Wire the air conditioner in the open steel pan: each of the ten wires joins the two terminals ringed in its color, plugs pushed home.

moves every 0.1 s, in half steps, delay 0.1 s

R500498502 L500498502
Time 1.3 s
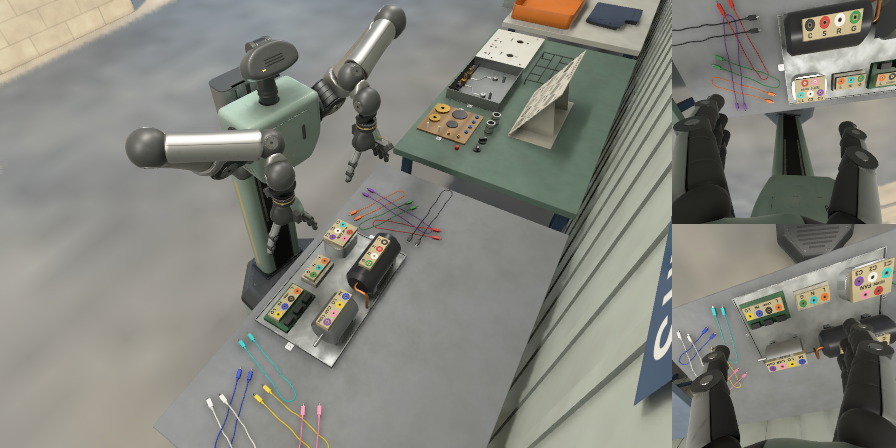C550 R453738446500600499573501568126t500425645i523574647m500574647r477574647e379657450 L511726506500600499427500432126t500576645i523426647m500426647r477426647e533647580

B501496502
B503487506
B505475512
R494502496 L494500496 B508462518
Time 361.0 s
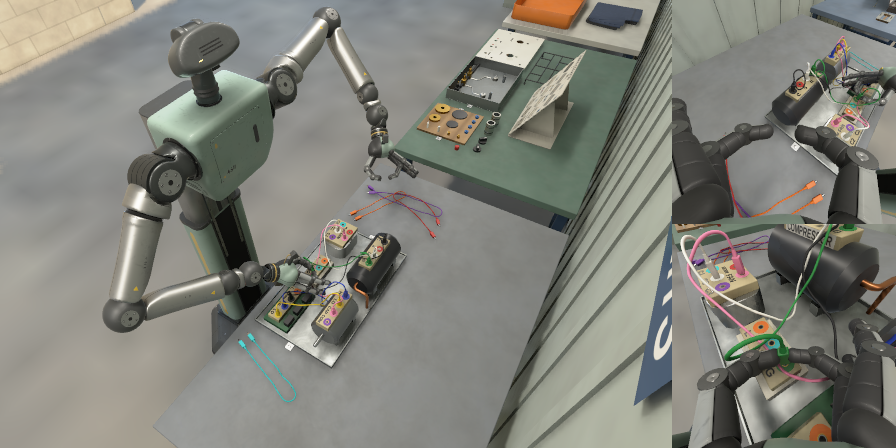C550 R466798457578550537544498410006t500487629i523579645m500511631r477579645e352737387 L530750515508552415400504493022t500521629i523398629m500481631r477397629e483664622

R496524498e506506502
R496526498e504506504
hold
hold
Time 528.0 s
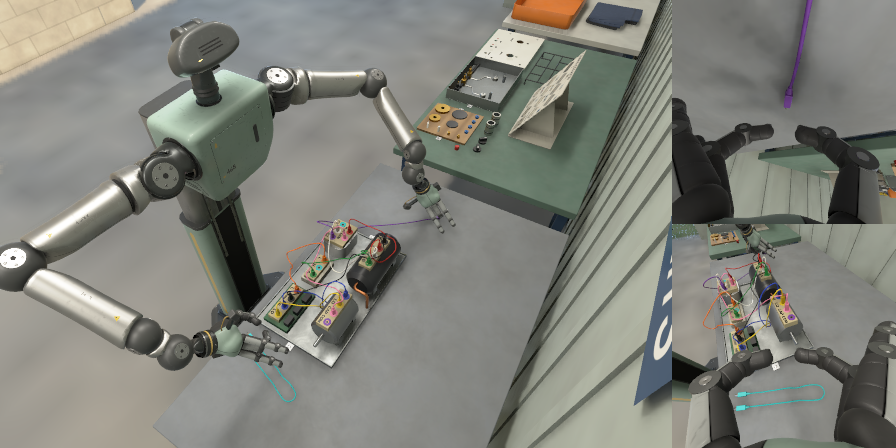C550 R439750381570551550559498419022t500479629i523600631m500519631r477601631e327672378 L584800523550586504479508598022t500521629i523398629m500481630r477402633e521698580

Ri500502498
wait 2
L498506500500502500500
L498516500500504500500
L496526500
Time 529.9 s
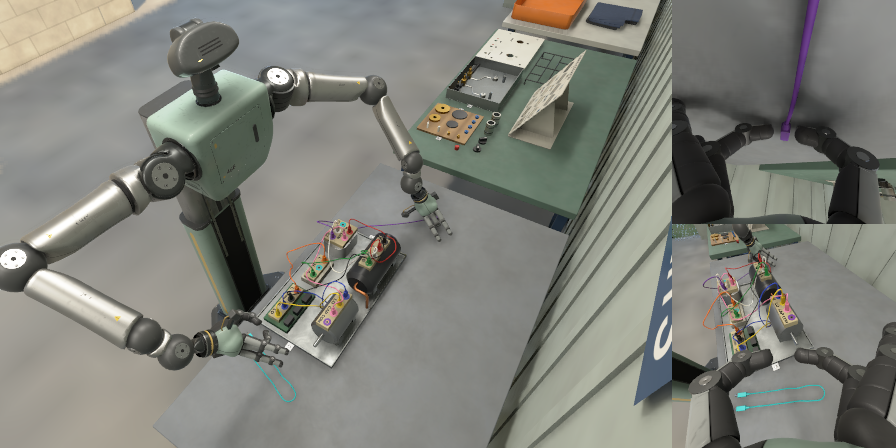C550 R439750381570551550559498419022t500479629i523603629m500519631r477601631e327672377 L583812523550587502482508598020t500520628i523397629m500483630r477402633e521703577

Lm500505500
Lt500497501m500505500
Lt500497501m500505500
Lm500505500
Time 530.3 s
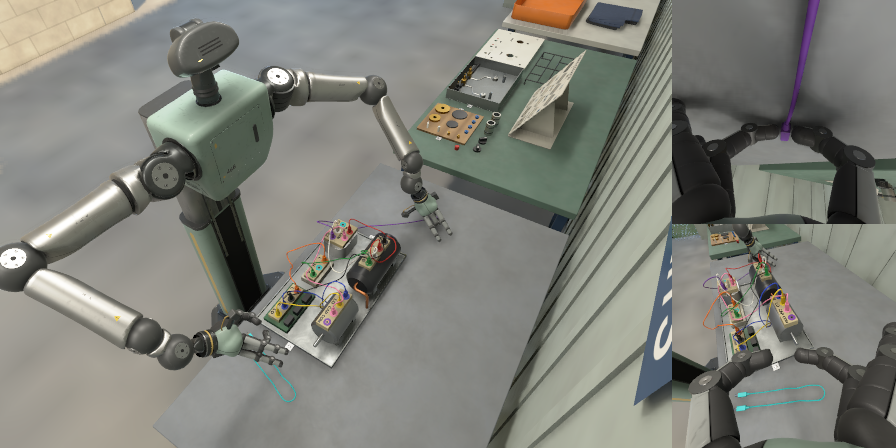C550 R439750381570551550559498419022t500479629i523603629m500519631r477601631e327672378 L583812523550587502482508598010t500516629i523397629m500489630r477402633e521703577

Lt500496500m500505500
Lt500501500m500501500
Lt500499499i500503503m500503498r500497498
Lt500498498i500506505m500504496r500501501
L498502502t500496499m500505497r500504503
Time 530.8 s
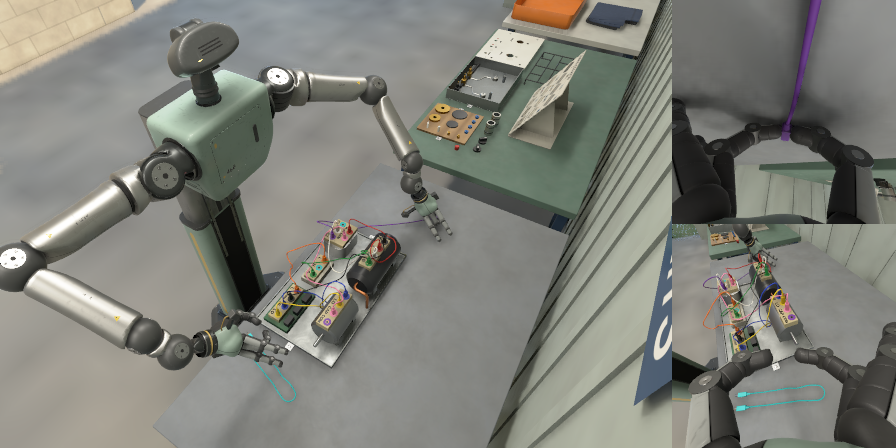C550 R439750381570551550559498419022t500479629i523603629m500519631r477601631e327672378 L583812523550587502482508598007t500516628i523397629m500491630r477401632e521703577

Li500506505r500506505
Lt500497499i500506505r500505504
Lr500505504
L498498504t500496498i500506505m500507497r500502502
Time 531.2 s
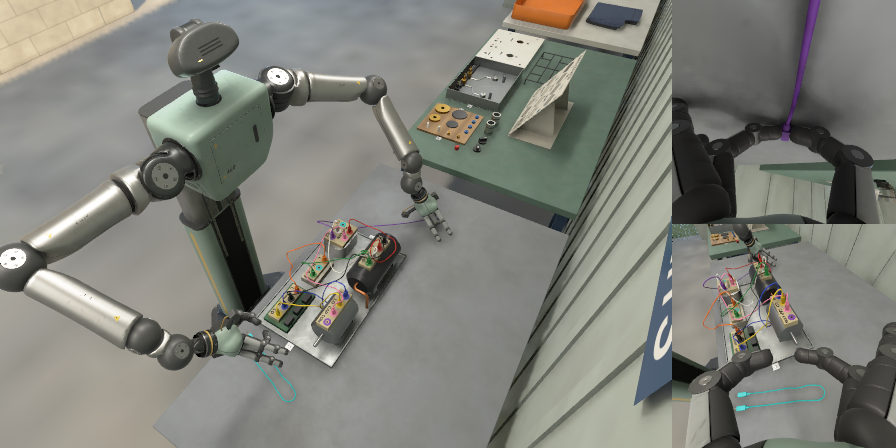C550 R439750381570551550559498419022t500479629i523603629m500519631r477601631e327672378 L583812523550587501482509598006t500515628i523399630m500491630r477406636e521703577

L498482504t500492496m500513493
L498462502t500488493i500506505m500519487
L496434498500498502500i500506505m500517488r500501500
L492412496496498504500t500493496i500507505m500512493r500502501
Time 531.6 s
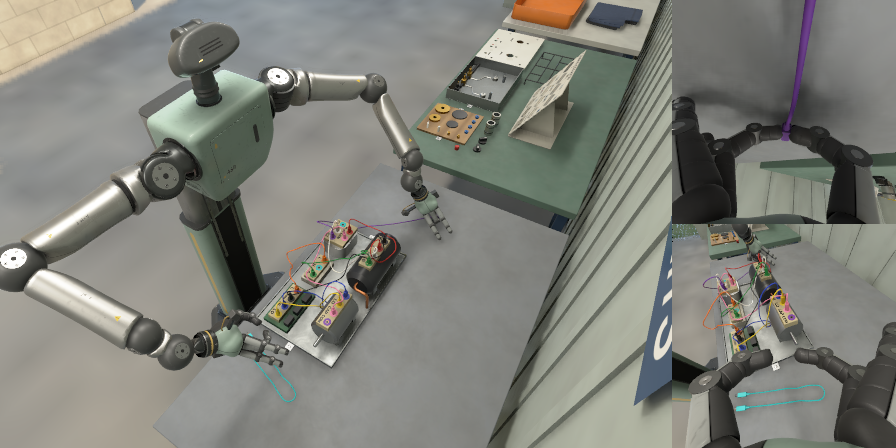C550 R439750381570551550559498419022t500479629i523603629m500519631r477601631e327672378 L583808523550587502482508598005t500514628i523404634m500492630r477409639e521701579

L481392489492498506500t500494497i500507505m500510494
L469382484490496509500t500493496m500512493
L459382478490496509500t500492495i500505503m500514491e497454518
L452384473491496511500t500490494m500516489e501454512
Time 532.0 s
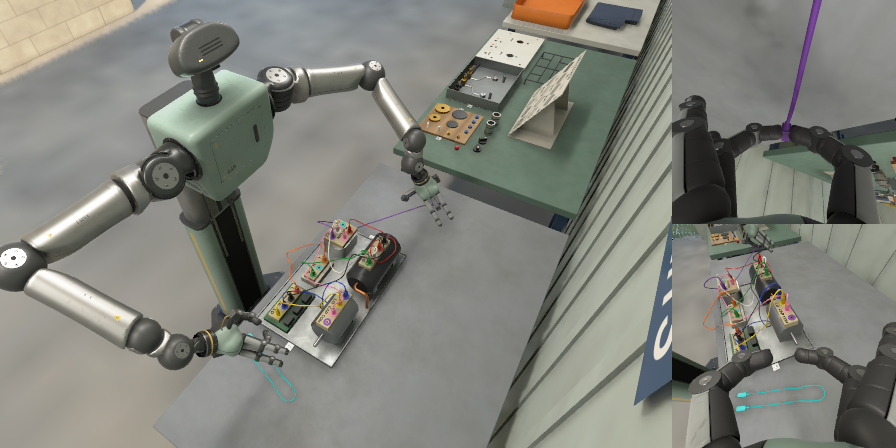C550 R439750381570551550559498419022t500479629i523603629m500519631r477601631e327672378 L578783520546589498480513597005t500514628i523411640m500492630r477416643e519690587

L448384471489494513500t500489493m500518488
L446386471487494515500t500488492i500503502m500520486
Re502500498 L446384469487494515500e502452500
Re498508500 L446386471487492515500e504438496
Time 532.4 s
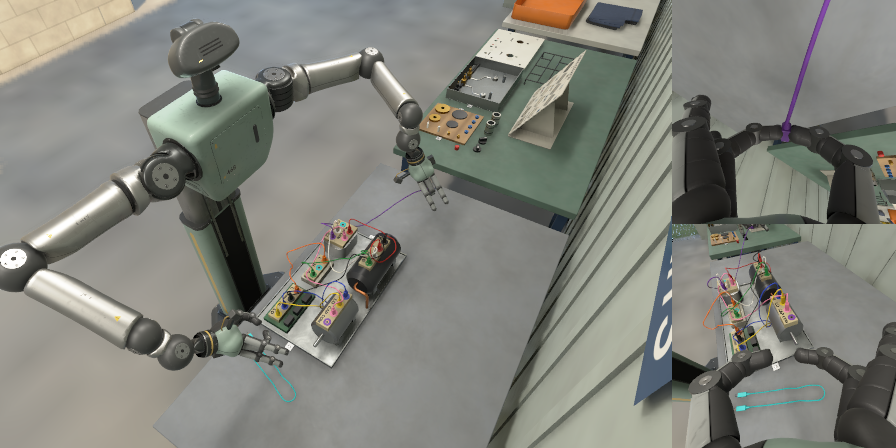C550 R439750381570551550559498419022t500479629i523603629m500519631r477601631e327672378 L566759514538592490475520595004t500514628i523415642m500492630r477416643e519681589

L446384469485492517500i500500499e498426498
L444384469485492519500e494420498
L444384469485492519500i500500499e490418497
L444382469483492521500i500504502e484418497
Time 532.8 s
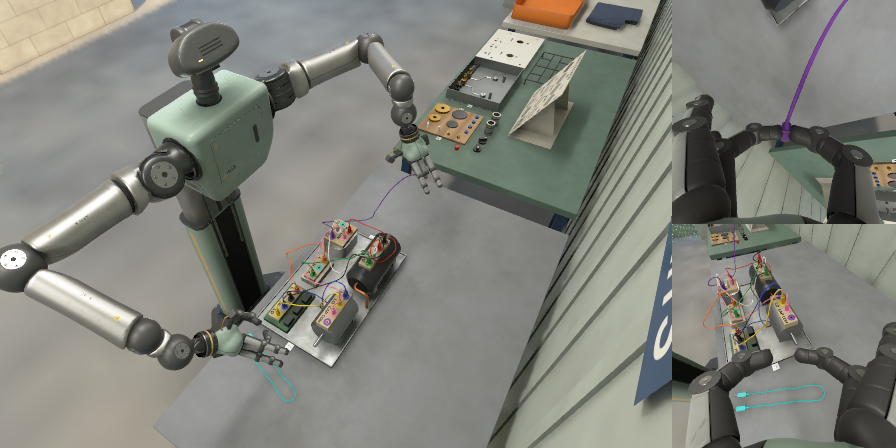C550 R439750381570551550559498419022t500479629i523603629m500519631r477601631e327673378 L555735507528594482468527591004t500514628i523416642m500492630r477416643e517665590

L444382471483492521500i500506503e478418497
L444382471483492521500e474420497
L446384469485494521500e478434495
L446384469485492523500e485452489
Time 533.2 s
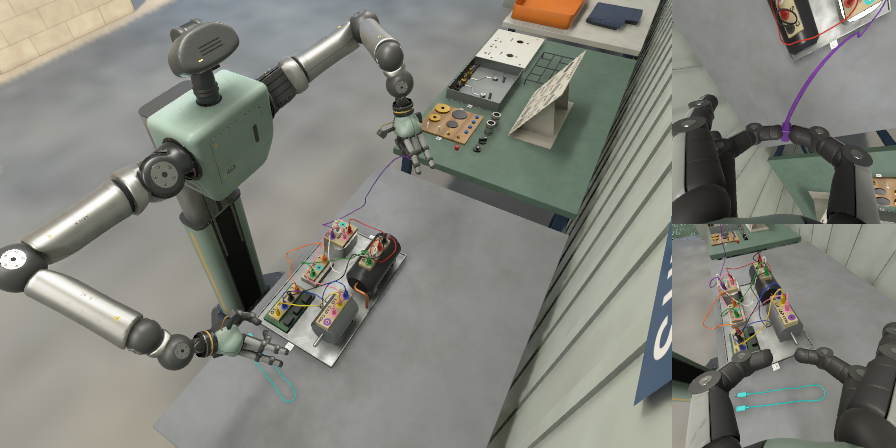C550 R439750381570551550559498419022t500479629i523603629m500519631r477601631e327673378 L544713501517595473460532586004t500514628i523421645m500492630r477416643e513652590

L444388465483492523500e489460487
L439396457483492523500e491462482
L435414446485492523500
L430430432485494523500
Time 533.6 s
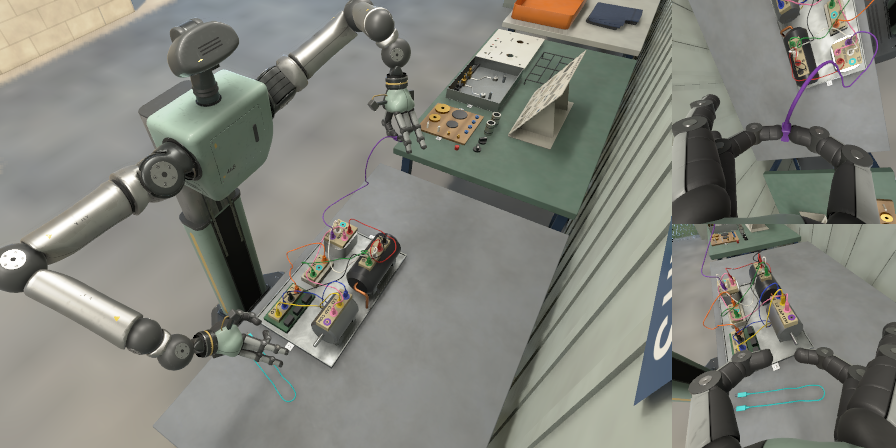C550 R439750381570551550559498419022t500479629i523603629m500519631r477601631e327673378 L532690493504593462450534579004t500514628i523422645m500492630r477416643e510643588

L425454418485494523500
L423472408485494523500e514486457
L425492406485494523500e517494455
L429508408485494523500e523508455
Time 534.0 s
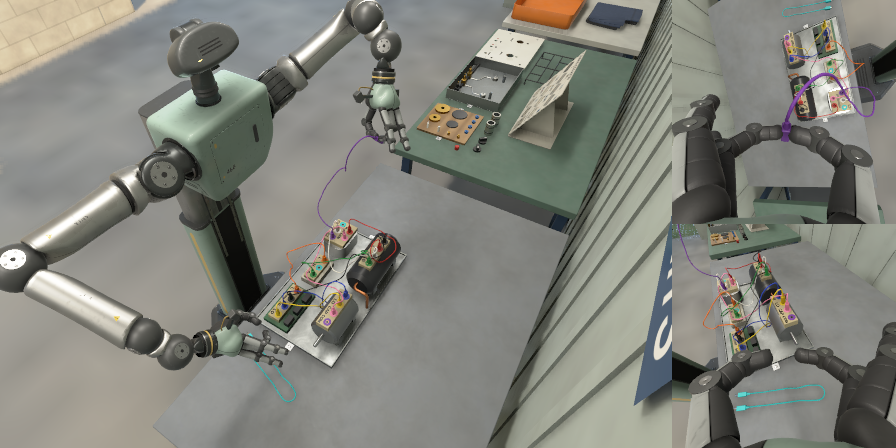C550 R439750381570551550559498419022t500479629i523603629m500519631r477601631e327673378 L515678475491588453440533573004t500514628i523422645m500492630r477416643e512638580

L439530411487494521500e529522452
L447552415487494521500e533532452
L455576418485494523500e538548456
L462592424485494523500e538560458
